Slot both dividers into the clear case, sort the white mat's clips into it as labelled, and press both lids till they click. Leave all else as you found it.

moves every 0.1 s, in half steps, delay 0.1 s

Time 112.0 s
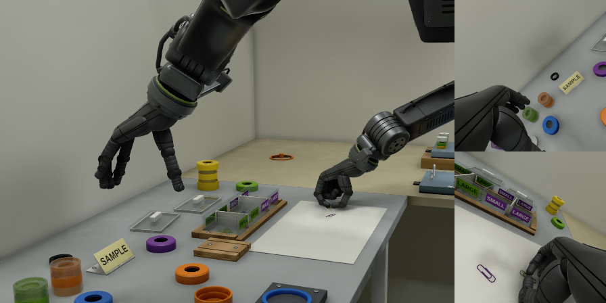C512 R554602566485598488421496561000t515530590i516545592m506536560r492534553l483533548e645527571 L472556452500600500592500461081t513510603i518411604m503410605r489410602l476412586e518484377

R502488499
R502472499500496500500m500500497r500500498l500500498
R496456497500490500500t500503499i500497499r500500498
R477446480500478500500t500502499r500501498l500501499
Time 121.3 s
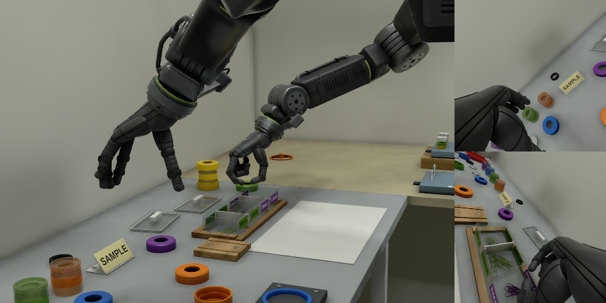C512 R509585557500598481402496480006t515526590i515552592m506537558r492535550l482534545e598518595 L471556452500600500592500461081t513510603i518411604m503410605r489410602l476412586e518484377

Rm500500503r500500502
Rl500500502
Rr500500502
Rr500500502
Rt500500501i499501501
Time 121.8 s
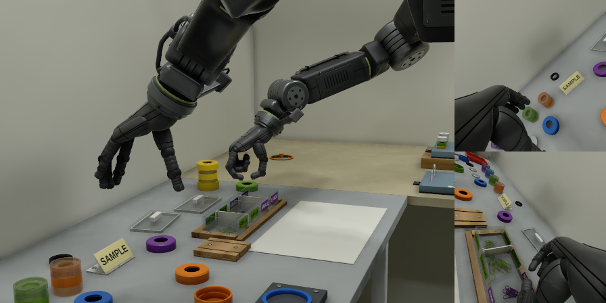C512 R509583557500598481402496480006t514526590i515553592m506537562r492534554l482533550e598517596 L471556452500600500592500461081t513510603i518411604m503410605r489410602l476412586e518484377

Rt500495507i499508509m499500510
Rt500481514i500522514m498511529
Rt500473513i504531510m498532539
Rt499472506i504527502m500549531r500500501
Rt498481500i505515499m501539515
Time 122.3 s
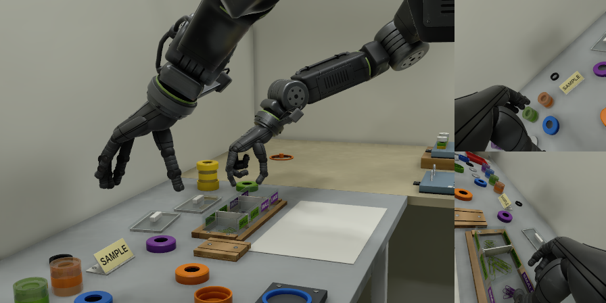C512 R509583557500598481402496480038t515510604i515574606m504546591r492534555l482533550e598517596 L471556452500600500592500461081t513510603i518411604m503410605r489410602l476412586e518484377

Rt498489498m502523502
Rm501510500
hold
Rm500503500
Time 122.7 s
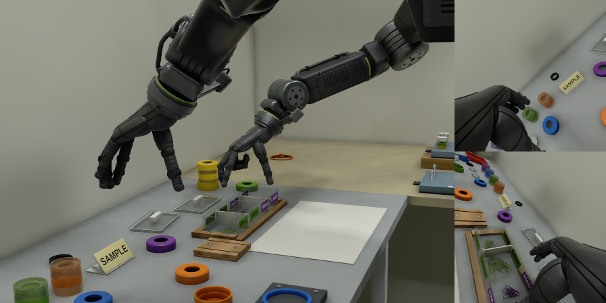C512 R509583557500598481402496480080t512490603i520589604m505587605r492534555l482533550e598517596 L471556452500600500592500461081t513510603i518411604m503410605r489410602l476412586e518484377

hold
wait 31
R483498497503506501500t500508501i500494501m500497500
R461496492504512500500t500513501i500489501m500491500
R431492486507520501500t500515501i500487501m500488500
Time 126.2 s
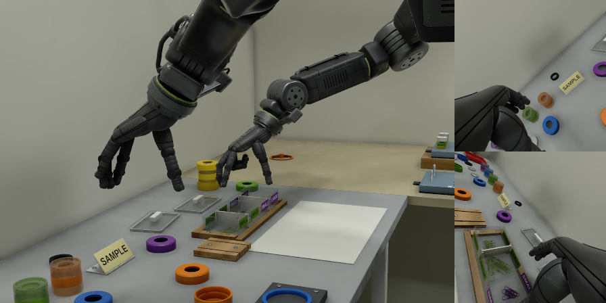C512 R508583557500598482402496481080t512494604i520585605m505588605r492534555l482533550e598517596 L472556452500600500592500461081t513510603i518411604m503410605r489410602l476412586e518484377

R410490478511528499500t500513500i500489500m500488500e428534455
R391488476513534498500t500513500i500489500m500488500
R379488473514538498500t500514500i500489500m500488500
R374492471516540497500t500513500i500489500m500488500
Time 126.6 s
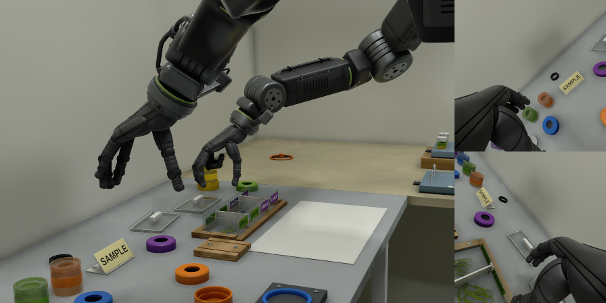C512 R493582554499599487400498496048t512511604i520570606m505573605r492534555l482533550e587522589 L471556452500600500592500461081t513510603i518411604m503410605r489410602l476412586e518484377

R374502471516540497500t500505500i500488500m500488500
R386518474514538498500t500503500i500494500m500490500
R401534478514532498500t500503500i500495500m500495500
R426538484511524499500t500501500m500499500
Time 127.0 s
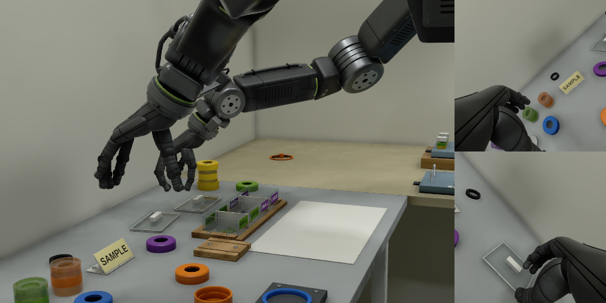C512 R472583550499600495402500519027t512519605i520558606m505559606r492534555l482533550e568526574 L471556452500600500592500461081t513510603i518411604m503410605r489410602l476412586e518484377

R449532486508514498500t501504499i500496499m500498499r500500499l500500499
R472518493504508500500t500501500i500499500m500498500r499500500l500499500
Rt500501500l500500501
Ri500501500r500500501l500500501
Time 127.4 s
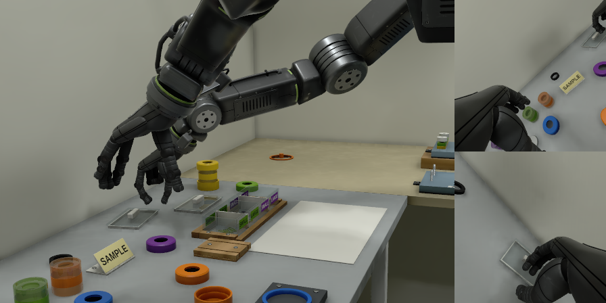C512 R463588548501600500404501527021t513522604i520556605m505557605r492534555l482533550e557525561 L471556452500600500592500461081t513510603i518411604m503410605r489410602l476412586e518484377

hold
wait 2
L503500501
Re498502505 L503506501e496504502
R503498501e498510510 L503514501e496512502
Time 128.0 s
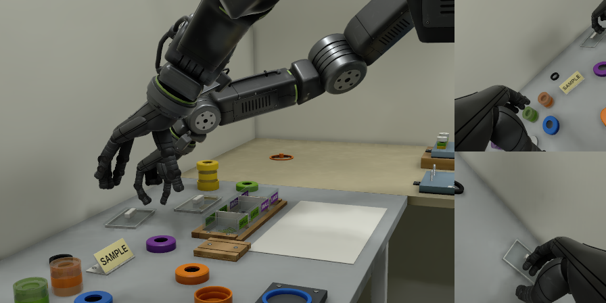C512 R463589548500600500404500527022t513522604i520556605m505556605r492534556l482533550e556525560 L471556452500600500592500461081t513510603i518411604m503410605r489410602l476412586e518484377

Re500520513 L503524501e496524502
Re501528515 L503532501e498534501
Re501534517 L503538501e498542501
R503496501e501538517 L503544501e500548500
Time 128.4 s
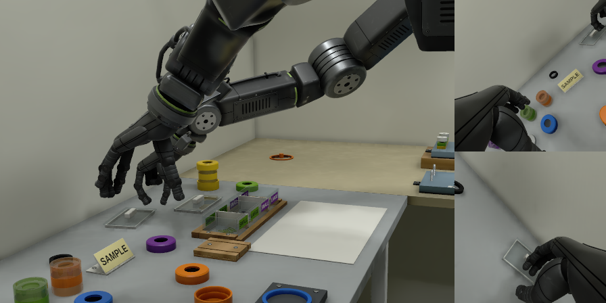C512 R463589548500600500404500527022t513522604i520556605m505556605r492534556l482533550e556527562 L471560452500600500592500461081t513510603i518411604m503410605r489410602l476412586e518487377

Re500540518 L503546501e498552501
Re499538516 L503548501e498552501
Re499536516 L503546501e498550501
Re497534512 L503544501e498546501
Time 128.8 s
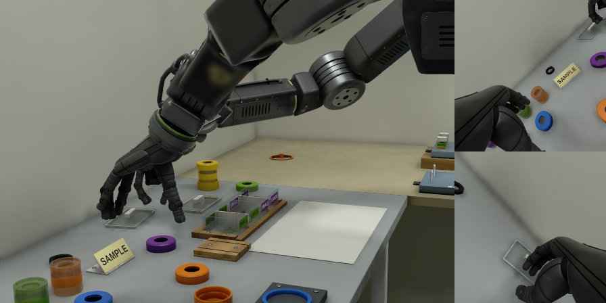C512 R463588548500600500404500527022t513522604i520556605m505556605r492534556l482533550e557534565 L471568452500600500592500461081t513510603i518411604m503410605r489410602l476412586e518495377

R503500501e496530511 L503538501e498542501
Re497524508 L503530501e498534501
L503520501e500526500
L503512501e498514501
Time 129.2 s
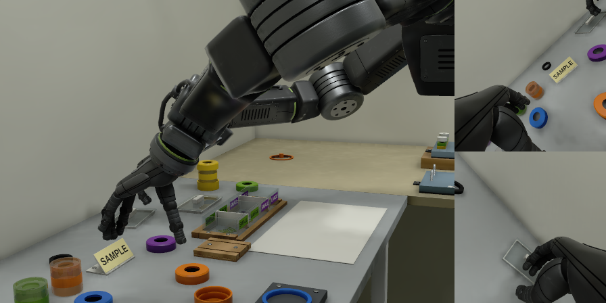C512 R463589548500600500404500527022t513522604i520556605m505556605r492534556l482533550e557540568 L471575452500600500592500461081t513510603i518411604m503410605r489410602l476412586e518502377

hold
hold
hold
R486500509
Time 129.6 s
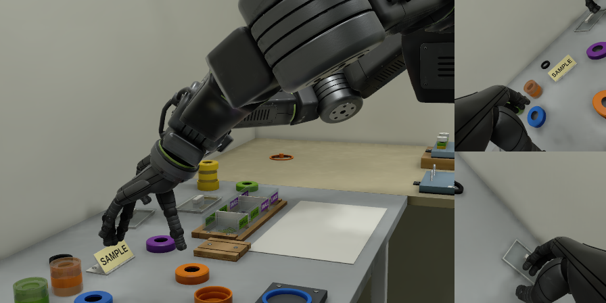C512 R463588548500600500404500527022t513522604i520556605m505556605r492534556l482533550e557541568 L471576452500600500592500461081t513510603i518411604m503410605r489410602l476412586e518504377

R468500517498498501500
R447500529498496501500
R435504535
R440518533501496502500
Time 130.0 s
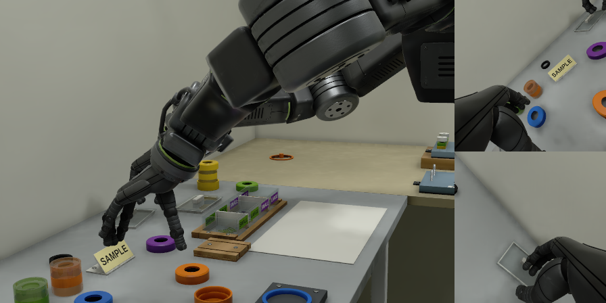C512 R458589550500600499404500526022t513522604i520556605m505556605r492534556l482533550e553539566 L471576452500600500592500461081t513510603i518411604m503410605r489410602l476412586e518504377

R455532526501496502500
R475538516
R491536509
R500524504
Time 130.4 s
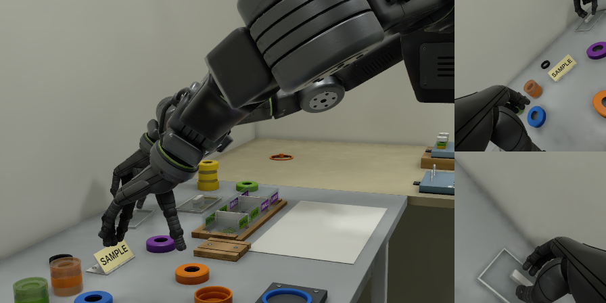C512 R449593555500600499403500524022t513522604i520556605m505556605r492534556l482533550e545533558 L471576452500600500592500461081t513510603i518411604m503410605r489410602l476412586e518504377

hold
hold
R504500500
hold
hold
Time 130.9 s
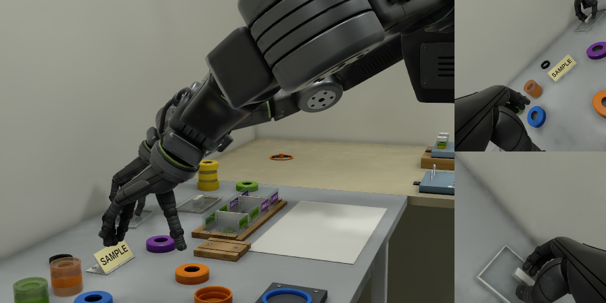C512 R449596555500600500403500524021t512522604i520556605m505556605r492534556l482533550e544533556 L471576452500600500592500461081t513510603i518411604m503410605r489410602l476412586e518504377

hold
Rt500502500i500498500m500497500
Rt500505500i500496500m500495500
Ri500496500m500495500
Rt500505500i500495500m500494500
Rt500505500i500495500m500495500
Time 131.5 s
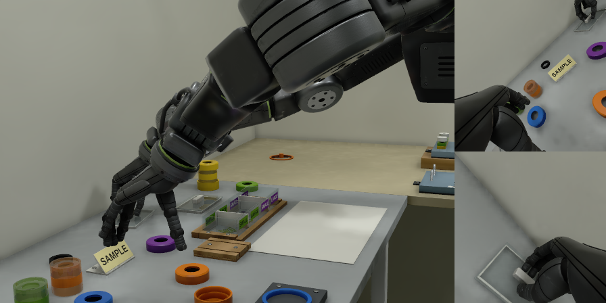C512 R449596555500600500403500524014t512525605i520553605m505552605r492534556l482533550e544533556 L471576452500600500592500461081t513510603i518411604m503410605r489410602l476412586e518504377

Rt500505500i500495500m500494500
Rt500505500i500495500m500499500
Rt500505498i500498499m500498498r500500499l500500499
Rt501511496i499496498m500495497r500500498l500500498
Rt502515494i498494497m500492496r500500497l501500498
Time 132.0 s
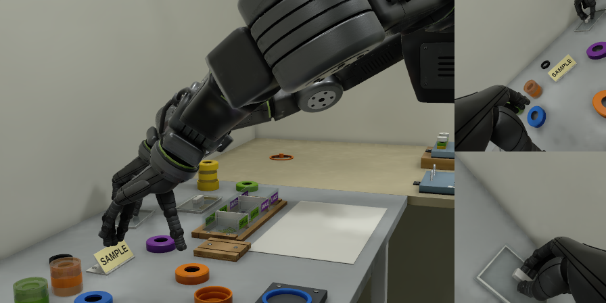C512 R449596555500600500403500524009t512528605i520549606m505550605r492534555l482533550e544533556 L471576452500600500592500461081t513510603i518411604m503410605r489410602l476412586e518504377

R504498500i498493497l501501498
R504492500t502515495i499492497r500500498l501501498
R503482501r500500498
R503464501t501514495r500500498l500500498
R503448501
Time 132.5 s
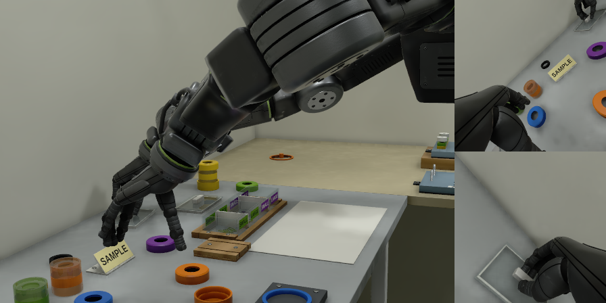C512 R449596555500600500403500524007t513529604i520549605m506549605r492534552l483534547e545533556 L471576452500600500592500461081t513510603i518411604m503410605r489410602l476412586e518504377

R504430500i498493498r500500498l500500498
R504416500
R503410501
R503414501r500500498l500501498e498472528
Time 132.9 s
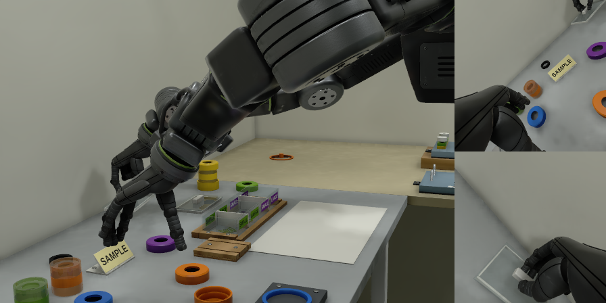C512 R449586555500600500403500524007t513529604i520549605m506549605r492534550l482534545e546532561 L471576452500600500592500461081t513510603i518411604m503410605r489410602l476412586e518504377

R503438501
hold
hold
Rr500501499
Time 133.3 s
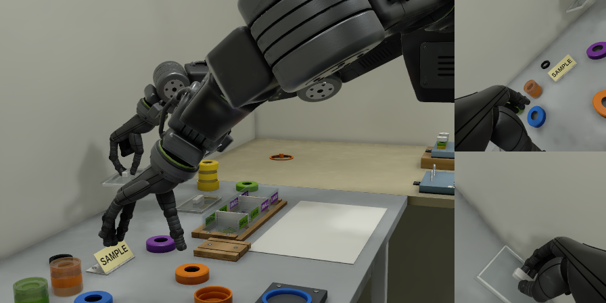C512 R449574555500600500403500524007t513529604i520549605m506549605r492534548l482535543e546529565 L471576452500600500592500461081t513510603i518411604m503410605r489410602l476412586e518504377

hold
hold
Rl501499501
hold
hold
Rl501499501
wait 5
R528498493500502500500
R554498483500504500500
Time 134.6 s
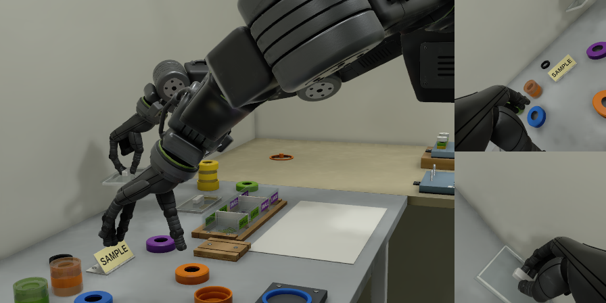C512 R449574555500600500403500524007t513529604i520549605m506549605r492535548l483533544e546529565 L471576452500600500592500461081t513510603i518411604m503410605r489410602l476412586e518504377

R588498472500508500500
R612498465498510501500
R627498460498512501500
R634500456498512501500e578534552
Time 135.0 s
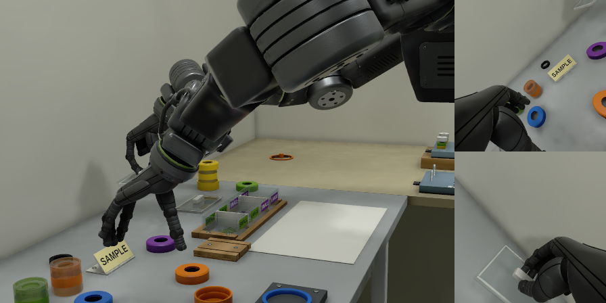C512 R460574551499600500404499527007t513529604i520549605m506549605r492535548l483533544e554535572 L471576452500600500592500461081t513510603i518411604m503410605r489410602l476412586e518504377

R636504456497512499500e568510559
R636512456497512499500e552478568
R629528459497512499500e538460566
R617540462499512498500e522452556
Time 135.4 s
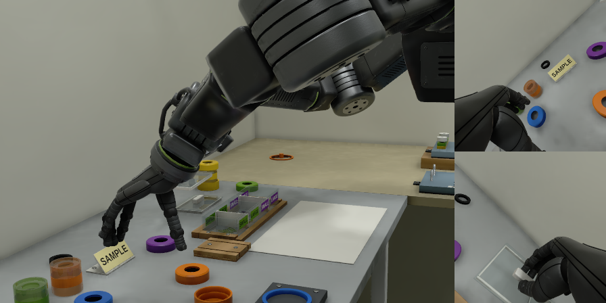C512 R484575543497600499406498535007t513529604i520549605m506549605r492535548l483533544e568537584 L471576452500600500592500461081t513510603i518411604m503410605r489410602l476412586e518504377

R595546471e512462539
R572540479498506496500e505472524
R543530488e500482513
R522522496e496486506
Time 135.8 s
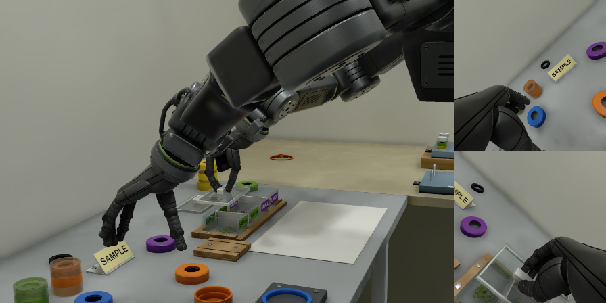C512 R499582538498600499408498539007t513529604i520549605m506549605r492535548l483533544e570532589 L471576452500600500592500461081t513510603i518411604m503410605r489410602l476412586e518504377

R508516498e495492503
R503512501
hold
hold
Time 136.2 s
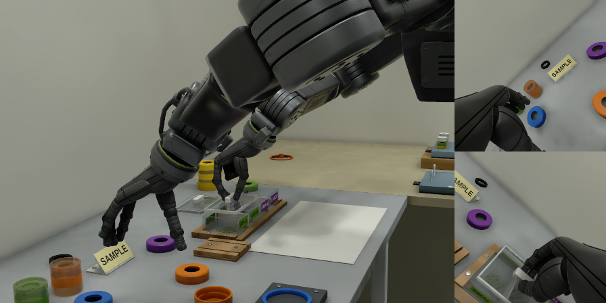C512 R501585538499600498408499540007t513529604i520549605m506549605r492535548l483533544e569531589 L471576452500600500592500461081t513510603i518411604m503410605r489410602l476412586e518504377

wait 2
R502500499
R504502498498500501500
R504506498
R502508499
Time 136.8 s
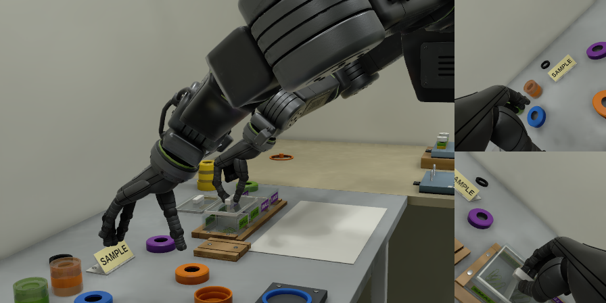C512 R501586537499600498408500540007t513529604i520549605m506549605r492535548l483533544e570531589 L471576452500600500592500461081t513510603i518411604m503410605r489410602l476412586e518504377

R502508499
R503508501
R503506501
R503506501
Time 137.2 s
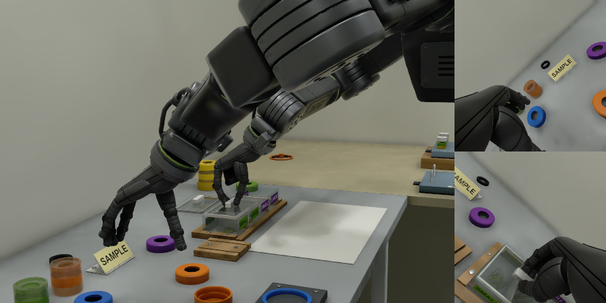C512 R501587537499600497408500540007t513529604i520549605m506549605r492535548l483533544e570532589 L471576452500600500592500461081t513510603i518411604m503410605r489410602l476412586e518504377

R503504501
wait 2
R503508501
R503512501
R503518501
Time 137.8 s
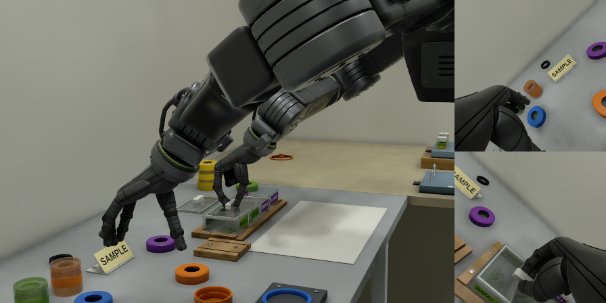C512 R501588537498600498408499540007t513529604i520549605m506549605r492535548l483533544e570532589 L471576452500600500592500461081t513510603i518411604m503410605r489410602l476412586e518504377

R503522501t501509497i499495498l500499501
R503524501
R503524501m500495498
hold
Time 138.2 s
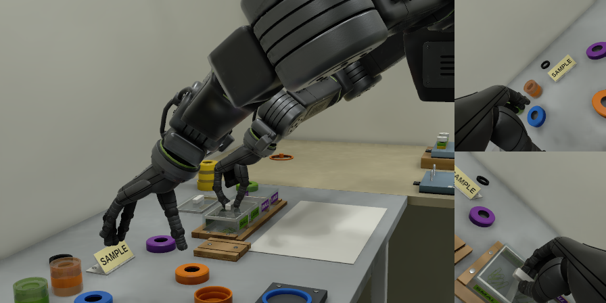C512 R501588537498600497408499540007t512528604i519549605m506548605r492535548l483532545e570533589 L472576452500600500592500461081t513510603i518411604m503410605r489410602l476412586e518504377

hold
R503516501t501506499i500497499m499495498
R503508501500500500500
R503504501
